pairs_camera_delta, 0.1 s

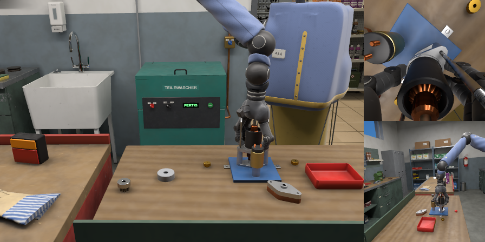R 255 90 1174, 2 94 35, -54 -28 79, 60, tips 0 -42 176, 15 43 178, -15 39 178. Base. Camera 578, -2 -94 -34

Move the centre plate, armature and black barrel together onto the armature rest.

position x=-1 y=-18 z=-7 rotation rx=-0.1 ry=-0.1 rz=-0.1 grip=-15 thumb thumb_x=+0 thumb_y=+44 thumb_z=-18 index index_x=+0 index_y=-36 index_z=-10 middle middle_x=+0 middle_y=-35 middle_z=-11 | base forward=+0 left=+0 turn_left=+0.0
